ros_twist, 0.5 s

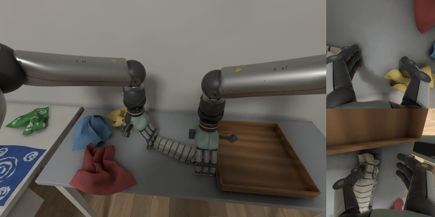R 459 -105 30, -26 0 -97, -97 1 26, 75, tips 0 -47 145, 23 46 147, 0 45 147, -23 46 147. L 555 149 22, 1 4 -100, 28 96 4, 100, tips 0 60 145, 23 -58 147, 0 -57 147, -23 -58 147. Base. Camera 139 8 552, 75 7 -65, 9 -100 0

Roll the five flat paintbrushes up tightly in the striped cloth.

right_twist: {linear: {x: 0.000, y: 0.000, z: 0.000}, angular: {x: 0.00, y: 0.00, z: 0.00}}
right_gripper: {position: 0.077}
right_thumb: {thumb_x: 0.000, thumb_y: 0.000, thumb_z: 0.000}
right_index: {index_x: 0.000, index_y: 0.000, index_z: 0.000}
right_middle: {middle_x: 0.000, middle_y: 0.000, middle_z: 0.000}
right_ring: {ring_x: 0.000, ring_y: 0.000, ring_z: 0.000}
left_twist: {linear: {x: 0.000, y: 0.000, z: 0.000}, angular: {x: 0.00, y: 0.00, z: 0.00}}
left_gripper: {position: 0.100}
left_thumb: {thumb_x: 0.000, thumb_y: 0.000, thumb_z: 0.000}
left_index: {index_x: 0.000, index_y: 0.000, index_z: 0.000}
left_middle: {middle_x: 0.000, middle_y: 0.000, middle_z: 0.000}
left_ring: {ring_x: 0.000, ring_y: 0.000, ring_z: 0.000}
cmd_vel: {linear: {x: 0.000, y: 0.000}, angular: {z: 0.000}}
